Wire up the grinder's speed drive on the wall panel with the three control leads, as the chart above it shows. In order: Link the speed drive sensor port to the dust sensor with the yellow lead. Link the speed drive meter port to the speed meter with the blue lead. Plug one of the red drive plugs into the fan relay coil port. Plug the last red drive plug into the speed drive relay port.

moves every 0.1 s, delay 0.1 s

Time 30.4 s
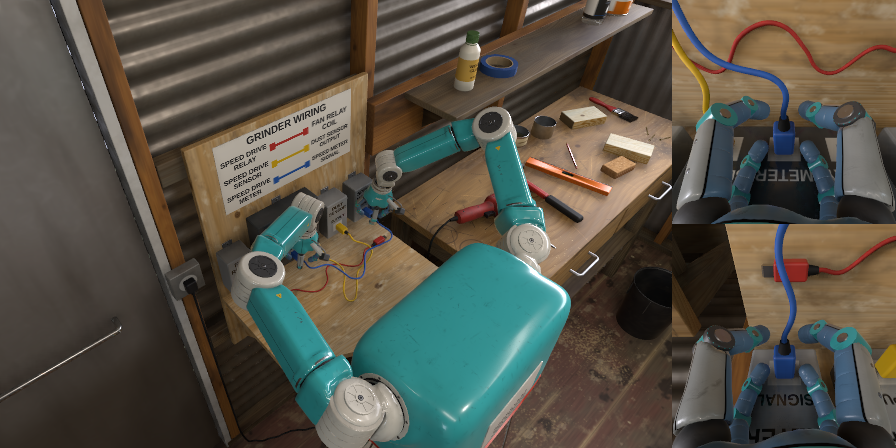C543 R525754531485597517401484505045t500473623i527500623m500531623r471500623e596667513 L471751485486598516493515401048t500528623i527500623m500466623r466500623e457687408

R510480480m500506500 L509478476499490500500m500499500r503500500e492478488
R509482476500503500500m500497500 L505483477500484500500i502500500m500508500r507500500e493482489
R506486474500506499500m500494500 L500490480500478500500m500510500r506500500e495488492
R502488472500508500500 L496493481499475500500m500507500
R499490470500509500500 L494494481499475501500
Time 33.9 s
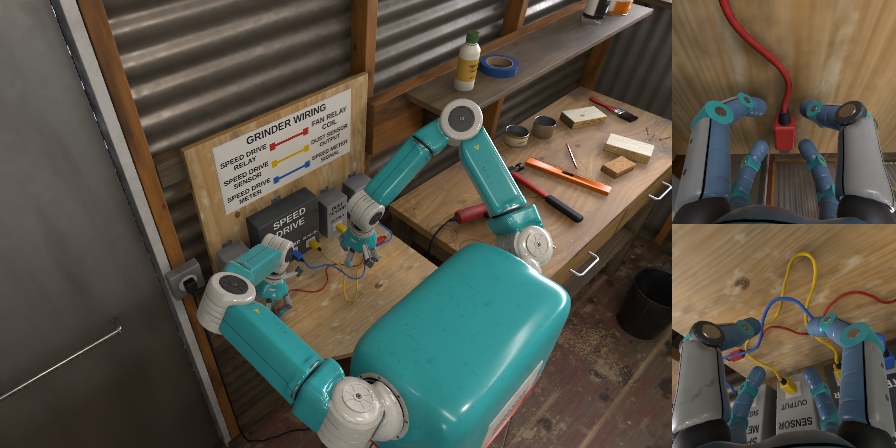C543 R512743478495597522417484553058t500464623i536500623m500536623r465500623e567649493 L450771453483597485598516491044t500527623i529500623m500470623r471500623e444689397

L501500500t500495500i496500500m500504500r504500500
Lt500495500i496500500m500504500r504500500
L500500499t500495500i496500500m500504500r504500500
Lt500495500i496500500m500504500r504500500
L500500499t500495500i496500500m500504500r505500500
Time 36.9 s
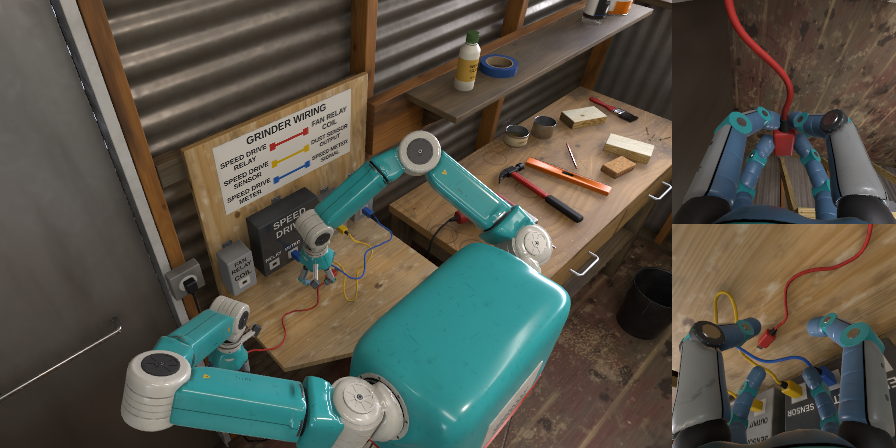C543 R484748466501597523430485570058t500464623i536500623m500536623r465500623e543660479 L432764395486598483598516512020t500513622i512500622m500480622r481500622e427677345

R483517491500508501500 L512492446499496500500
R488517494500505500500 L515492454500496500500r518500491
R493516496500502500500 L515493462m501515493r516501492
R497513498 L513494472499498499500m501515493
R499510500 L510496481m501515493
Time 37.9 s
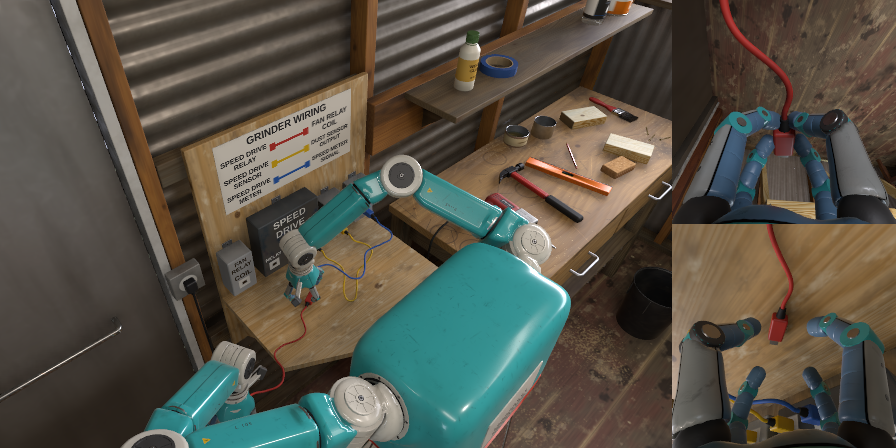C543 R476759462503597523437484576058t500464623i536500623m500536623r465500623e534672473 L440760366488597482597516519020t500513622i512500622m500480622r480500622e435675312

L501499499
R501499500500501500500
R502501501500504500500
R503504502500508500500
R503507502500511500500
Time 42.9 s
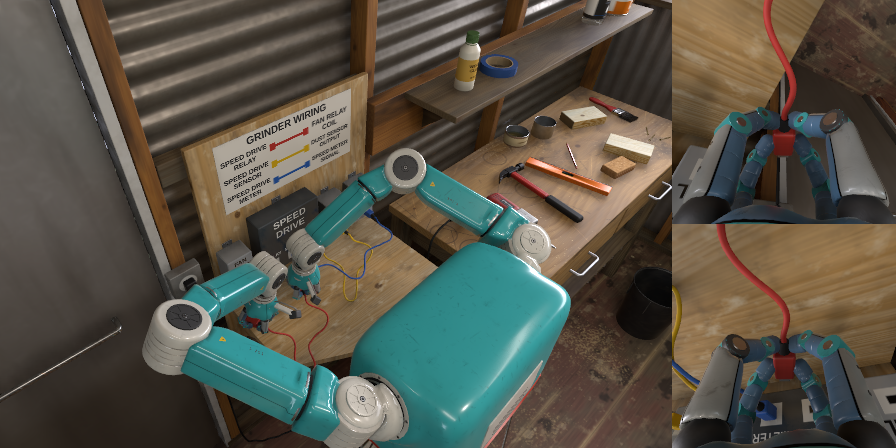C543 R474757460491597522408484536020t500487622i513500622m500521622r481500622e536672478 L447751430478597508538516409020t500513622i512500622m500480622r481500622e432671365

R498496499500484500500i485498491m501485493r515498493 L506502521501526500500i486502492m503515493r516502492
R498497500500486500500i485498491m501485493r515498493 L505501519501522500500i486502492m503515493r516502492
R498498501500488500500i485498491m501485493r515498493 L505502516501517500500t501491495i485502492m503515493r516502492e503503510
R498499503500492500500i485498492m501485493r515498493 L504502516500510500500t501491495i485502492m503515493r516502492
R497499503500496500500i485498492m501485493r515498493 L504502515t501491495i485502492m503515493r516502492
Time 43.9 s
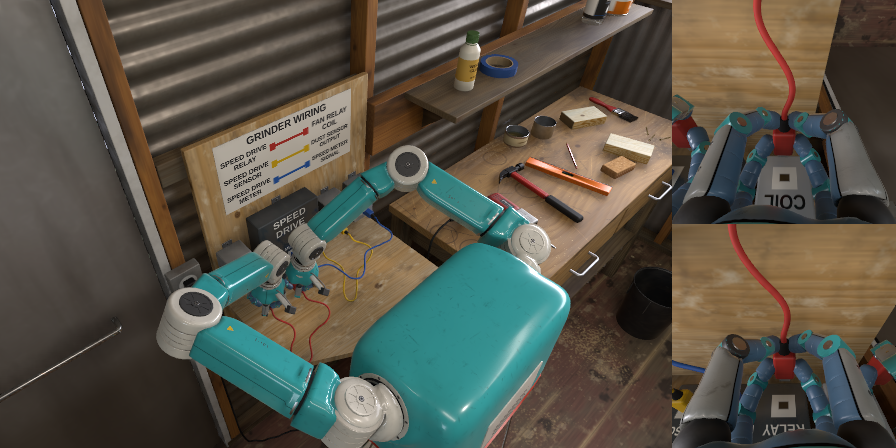C543 R472756461485597518401483505020t500487622i513500622m500521622r481500622e538673481 L451754446484597518492517402020t500513622i512500622m500480622r480500623e434675375

Ri485497492m501485493r515497493 Lt501491495i485502491m503515493r516502492
R498498503i485497492m501485493r515497493 L499498501500499500500i485502492m503515493r516502493
R490495513i485497491m501485493r515497493 L492496508500497500500i485502492m503515493r516502493
R484493521500500499500t500511494i485497491m501485493r515497493 L486496515500496500500i485502492m503515493r516502493
R483495521i485497491m501485493r515497493 L485497517i485502492m503515493r516502492
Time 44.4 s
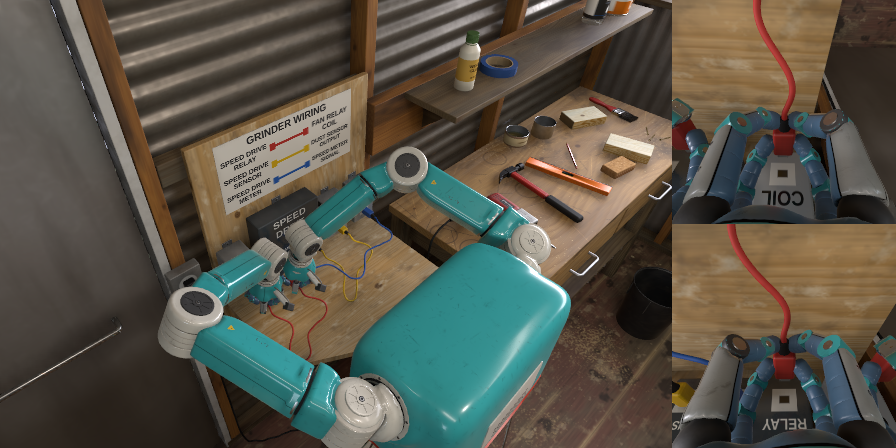C543 R469755465485597518401484505020t500487622i513500622m500521622r481500622e538674481 L449753449484597517495517401020t500513622i512500622m500480622r480500623e434675376

R486498516i485497491m501486493r515497493 L487498515i485502491m503515493r516502492
R490498511i485497491m501486493r515497493 L490498512i485502491m503515493r516502492
R493498509i485497492m501486494r515497493 L492498509i485502491m503515492r516502492
R494498507i485497492m501486494r515497493 L494498507t501490495i485502492m503515493r516502493
R495499505i485497492m501486494r515497493 L495499506t501490495i485502492m503515493r516502493
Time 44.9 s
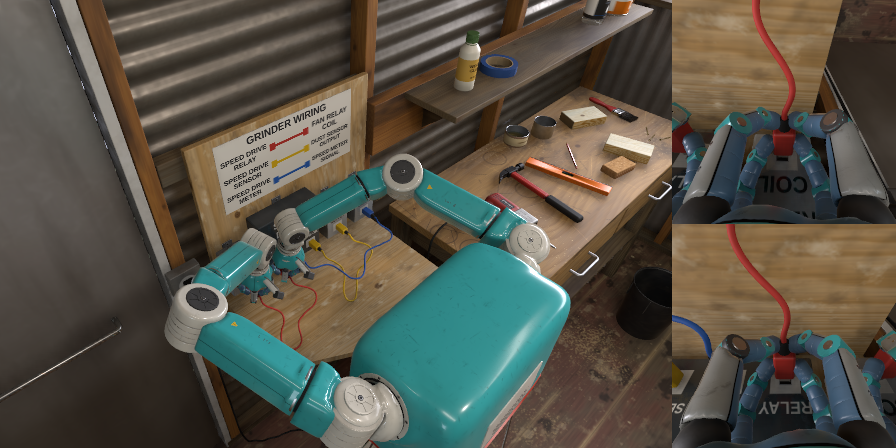C543 R463755473486597518401484505020t500488622i513500622m500521622r481500622e536679481 L443753455484597517497516401020t500513622i512500622m500480622r480500623e435678380

R496499504i485497491m501485493r515497493 L496499505t501490495i485502492m503515493r516502492
R496498504i485497491m501486493r515497493 L496498504i485502491m503515493r516502492
Rt500512493i483497490m502484492r517497492 Lt501489494i483502490m504517492r518502491
Rt500514492i481497488m502481491r519497490 Lt501487492i481502488m504519490r520502489
Rt500515490i478497486m502479489r522496488 Lt501486491i479502486m504522488r523502487
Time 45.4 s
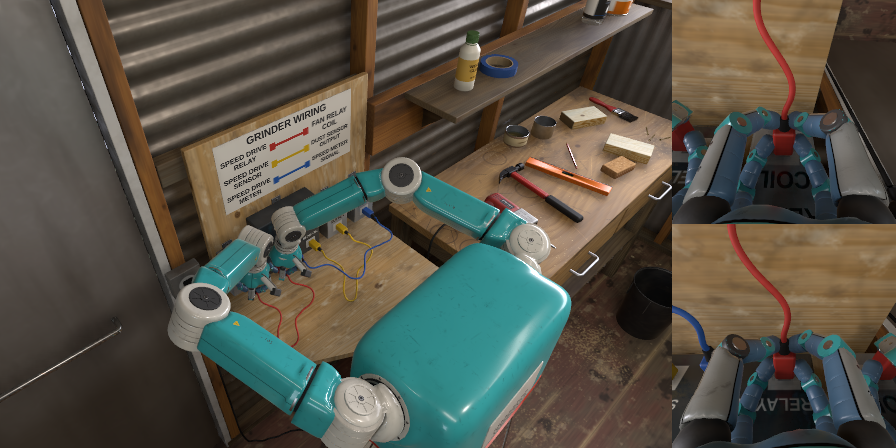C543 R461755475486597518401485505019t500488622i513500622m500521622r481500622e535681481 L441753458484597517497516401020t500513622i512500622m500480622r481500623e435679381

Ri478497486m502479489r522496488 Lt501486491i479502486m504522488r523502487
Rt500515491i478497486m502479489r522496488 Lt501486492i479502486m504522488r523502487
R498499503i478497486m502479489r522496488 L498499502t501486492i479502486m504522488r522502487
R495499506i478497486m502479489r522496488e498501497 L495499505t501486492i479502486m504522488r522502487
R493499509i478496486m502479489r522496488 L492499508t501486492i479502486m504522488r522502487
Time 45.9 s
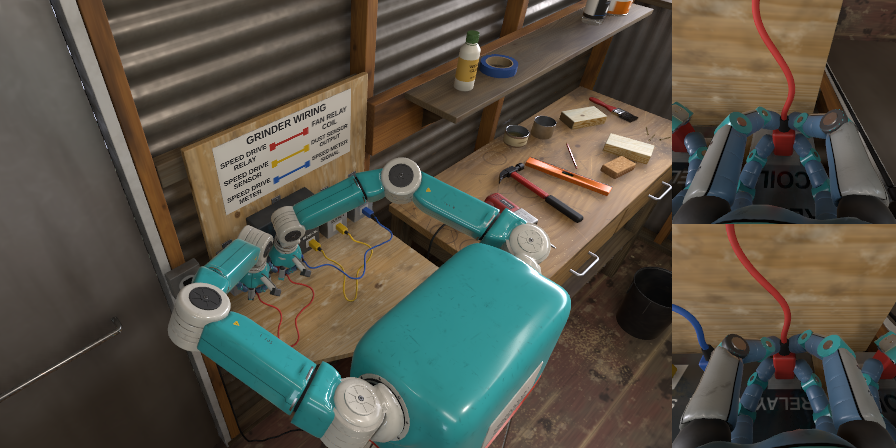C543 R460755475486597518401485505019t500488622i513500622m500520622r481500622e535682481 L441753458484597517497516401019t500513621i512500622m500480622r481500622e435679381

R491498511i478496486m502479489r522496488 L490499510t501486492i478502486m504522488r522502488
R490499512i478496486m502479489r522496488 L490499510501500501500t501486492i479502486m504522488r522502488
Ri478496486m502479489r522496488 L492499509t501486492i478502486m504522488r522502488
Li478500485r523500486
Rm500478488r523500487
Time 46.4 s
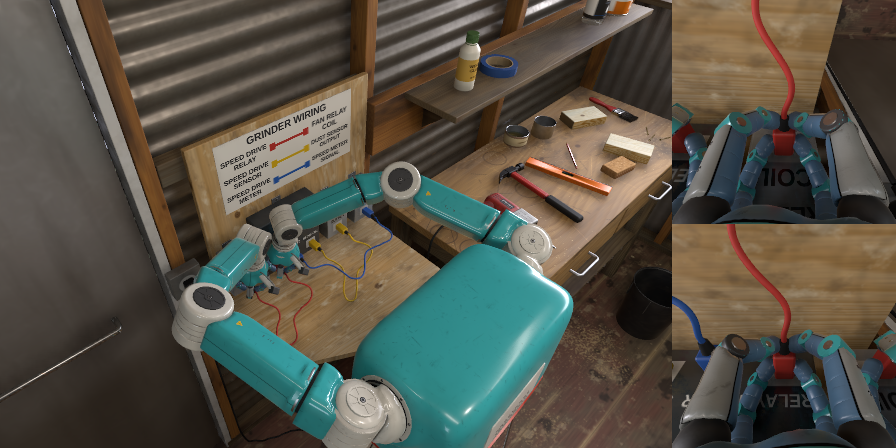C543 R459755476486597517401485505019t500488622i513500622m500520622r481500622e534683479 L440753459484597516496516401019t500513622i512500622m500480622r481500622e436681383

hold
hold
R496498505 L495498504
R499498501 L499498500
R501498499 L501498498
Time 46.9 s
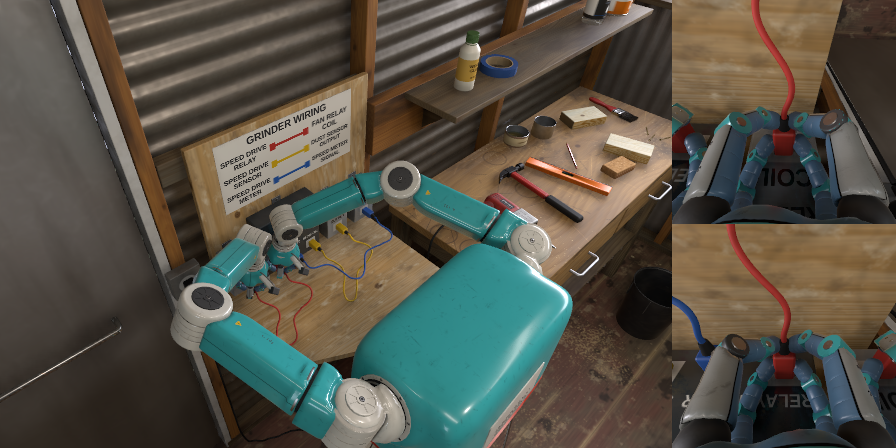C543 R459755476486597518401485505019t500488622i513500622m500520622r481500622e534683479 L440753459484597517496516401019t500513622i512500622m500480622r481500622e436680383

R502498497 L502498497
L502498497t500489494i482500489m500519491r520500490
R502498498 Lt500491495i485500491m500516492r518500491
Lt500489494i482500489m500519491r520500490
Lt500487492i480500487m500521488r522500487
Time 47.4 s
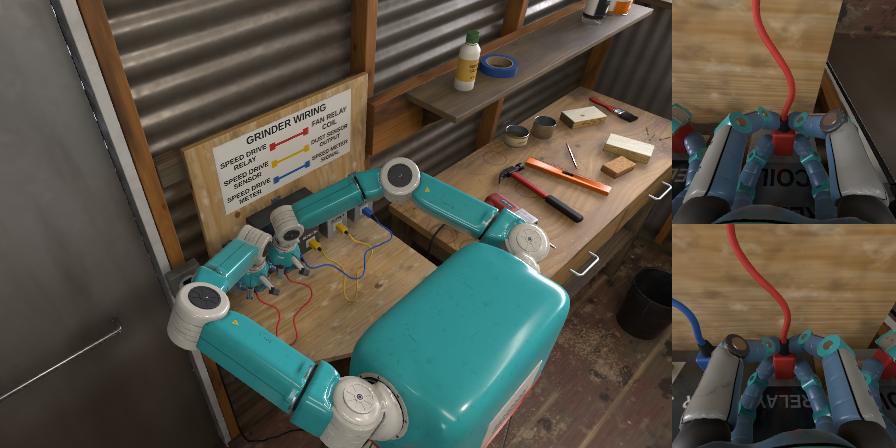C543 R459755476485597518401484505019t500488622i513500622m500520622r481500622e535681480 L440753459483597517496517401020t500513622i512500622m500480622r481500622e435679382

Rt500511494i483500490m500483492r518500491 Lt500489494i484500490m500517491r518500491
R501498498t500504498i494500497m500494498r506500498 L501499498t500496498i494500497m500506497r507500497
R501498499t500499500i501500500m500501500r499500500 L501499499t500501500i501500500m500499500r499500500
Rt500498500i502500500m500502500r498500500 Lt500502500i502500500m500498500r498500500
R500499500t500497500i503500500m500503500r497500500 Lt500503500i503500500m500497500r497500500
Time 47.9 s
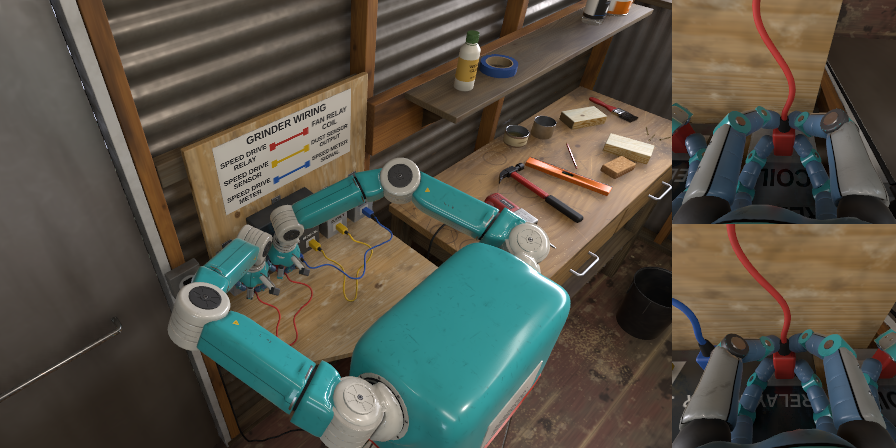C543 R459755476485597518401484505021t500487622i514500622m500522622r480500622e535681480 L440753459483597517496517401022t500514622i513500622m500479622r480500623e435680382

Rt500496500i504500500m500503500r496500500 Lt500504500i504500500m500496500r496500500
Rt500487500i513500500m500510500r490500500 Lt500512500i514500500m500490500r491500500
Rt500488501i511500501m500512501r490500501 Lt500511501i512500501m500491501
R501496499i509500501m500513501r495500501 L500496499r496500500
R505487497m500511501r500500501 L502487496m500495502r500500501
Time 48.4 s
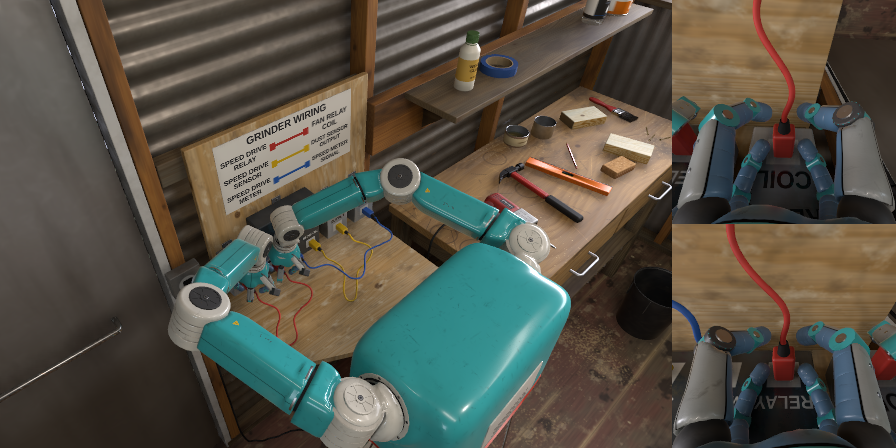C543 R460755476485597518401484505043t500474623i525500623m500530623r470500623e535682480 L440753458483597517496516401042t500526622i525500623m500470622r471500623e435680382

R511478494m500510500 L505478489m500496501
R523472487m500506500r502500500e515470507 L511472476i502500500m500500501e497478479
R534471481t500494500i506500500m500502500r496500500e520463508 L515471464t500506500i506500500m500498500r496500500e496475470
R540475478t500490500i510500500m500502500r491500500 L517475457t500510500i510500500m500495499r491500499e495478465
R542481478m500499500 L517481455i509500500
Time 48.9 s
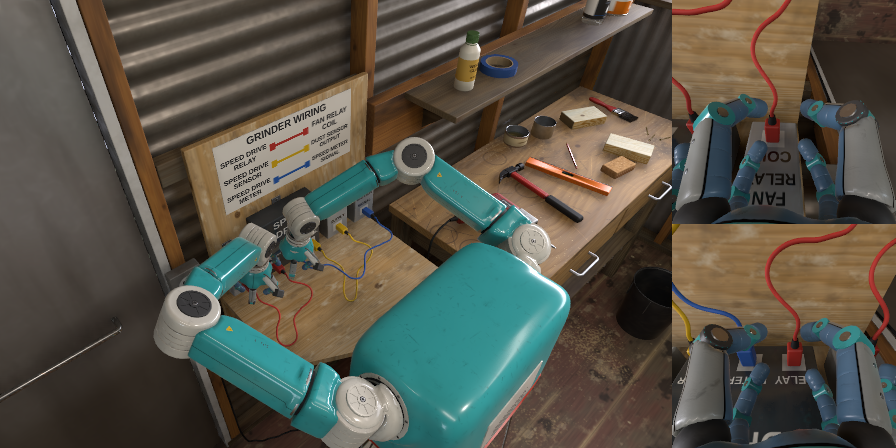C543 R471743469485597518401484505057t500469623i530500623m500540623r469500624e541669483 L445741446483597517496517402051t500530623i530500623m500467624r470500623e434671372

R539486481m500498500 L515486459r494500500
R534490484 L512490465
R526493488m500498500 L509493473
R518495491 L507495481
R509498495 L504497490
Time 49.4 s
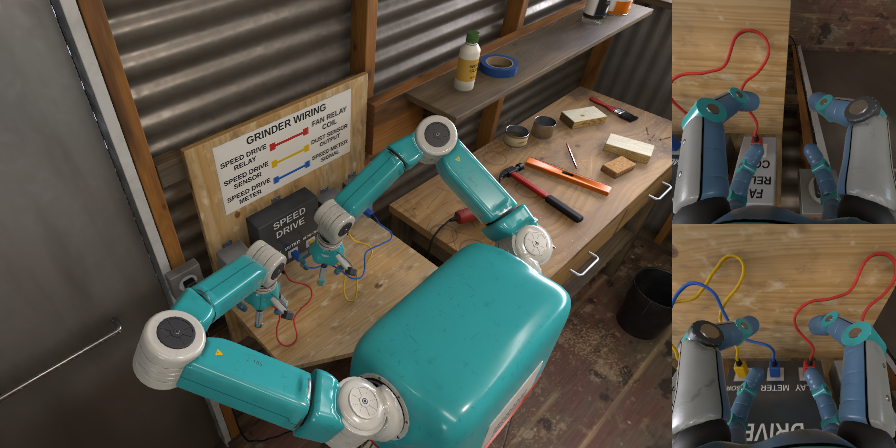C543 R489737461485597518401484505063t500462623i538500623m500538623r462500624e552657487 L451736427483597518496517402062t500537623i537500623m500462623r462500623e432665355

hold
hold
R501498500501500500500
R501498499
hold
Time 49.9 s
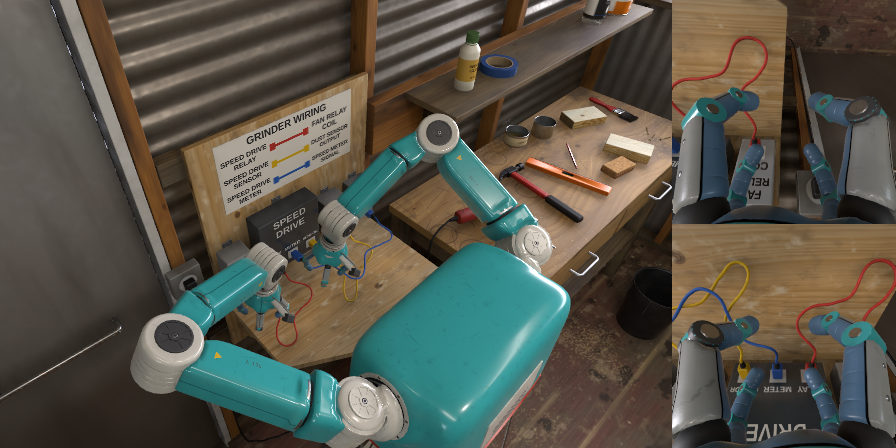C543 R490737460485597518401484505062t500462623i538500623m500538623r462500624e553656487 L452736426483597517496517401062t500537623i538500623m500462623r462500623e432664353

hold
R500499500
hold
hold
hold
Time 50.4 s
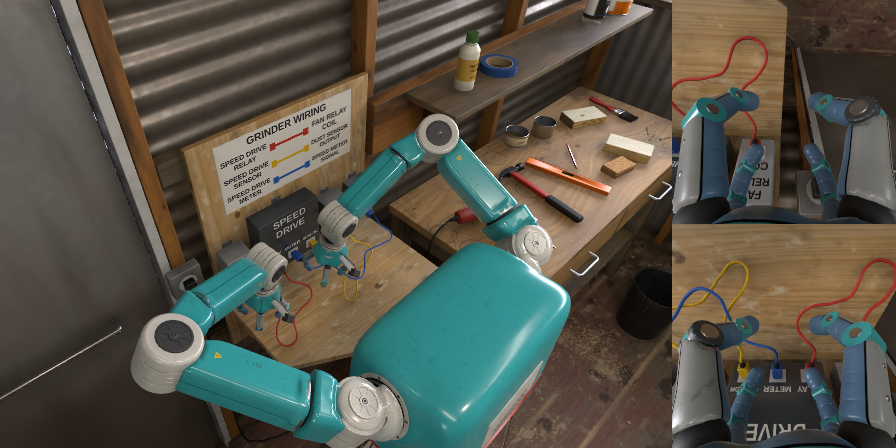C543 R490737460485597518401484505062t500462623i538500623m500538623r462500624e553656487 L452736426483597517496517401062t500537623i538500623m500462623r462500623e432664353

hold
hold
hold
hold
hold
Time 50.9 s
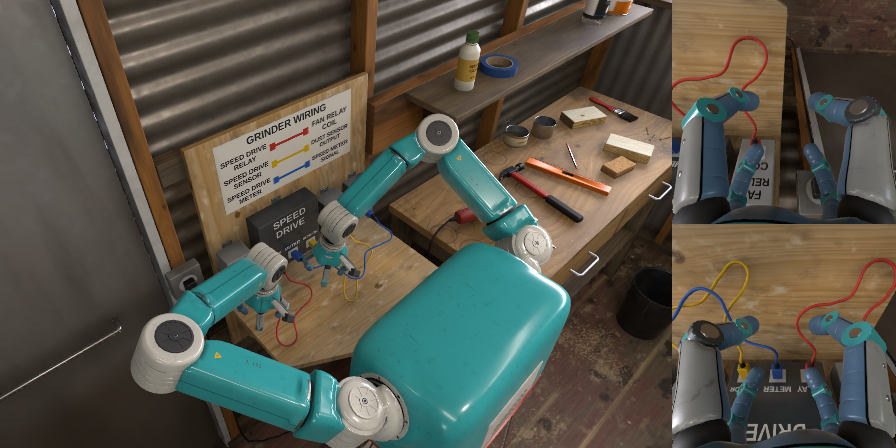C543 R490737460485597518401484505062t500462623i538500623m500538623r462500624e553656487 L452736426483597517496517401062t500537623i538500623m500462623r462500623e432664353

done
